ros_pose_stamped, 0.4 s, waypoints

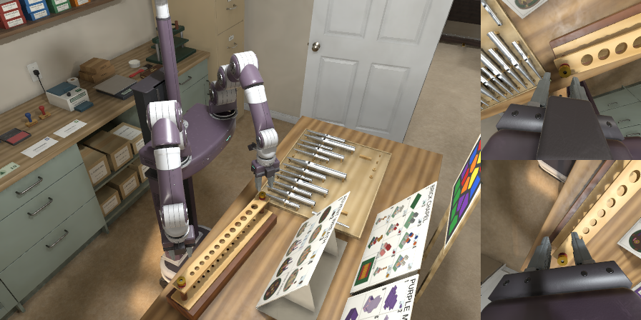R 297 -497 207, -12 12 -99, 77 64 -1, 41. L 396 -86 202, 0 0 -100, -63 -78 0, 41. Base. Camera 784 -1009 1147, -36 68 -63, 88 47 0
right_pose: {position: {x: 0.2975, y: -0.4968, z: 0.2071}, orientation: {x: -0.424, y: -0.902, z: -0.030, w: 0.079}}
right_gripper: {position: 0.0409}
left_pose: {position: {x: 0.3963, y: -0.0858, z: 0.2018}, orientation: {x: 0.942, y: -0.335, z: -0.002, w: 0.000}}
left_gripper: {position: 0.0413}
base: {forward: 0.0000, left: 0.0000, turn_left: 0.000}

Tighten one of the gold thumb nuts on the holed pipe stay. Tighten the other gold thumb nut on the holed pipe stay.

right_pose: {position: {x: 0.3349, y: -0.5552, z: 0.2055}, orientation: {x: -0.444, y: -0.896, z: -0.001, w: -0.001}}
